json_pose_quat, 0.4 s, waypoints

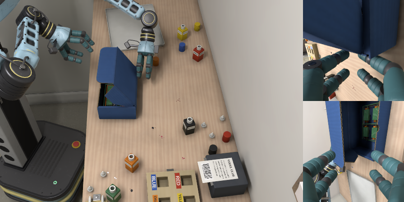R 330 79 1023, 72 23 -66, -63 -20 -75, 55, tips 19 -36 131, 19 36 131, -19 36 131, -19 -36 131. L 528 166 880, 13 -73 -67, -12 66 -74, 12, tips 19 14 131, 19 -14 131, -19 -14 131, -19 15 131. Base. Camera 869 -771 1903, -20 61 -77, 95 31 0
{"right": {"position": [0.330, 0.079, 1.023], "rotation": [0.334, -0.735, 0.538, -0.244], "gripper": 0.055, "thumb": [0.019, -0.036, 0.131], "index": [0.019, 0.036, 0.131], "middle": [-0.019, 0.036, 0.131], "ring": [-0.019, -0.036, 0.131]}, "left": {"position": [0.528, 0.166, 0.880], "rotation": [0.035, -0.084, 0.910, -0.405], "gripper": 0.012, "thumb": [0.019, 0.014, 0.131], "index": [0.019, -0.014, 0.131], "middle": [-0.019, -0.014, 0.131], "ring": [-0.019, 0.015, 0.131]}, "base": [0.000, 0.000, 0.000]}

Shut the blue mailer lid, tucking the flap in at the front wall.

{"right": {"position": [0.388, 0.101, 1.065], "rotation": [0.294, -0.755, 0.548, -0.210], "gripper": 0.056, "thumb": [0.019, -0.037, 0.130]}, "left": {"gripper": 0.013, "thumb": [0.019, 0.014, 0.132], "index": [0.019, -0.015, 0.131], "middle": [-0.019, -0.015, 0.131], "ring": [-0.019, 0.014, 0.131]}}
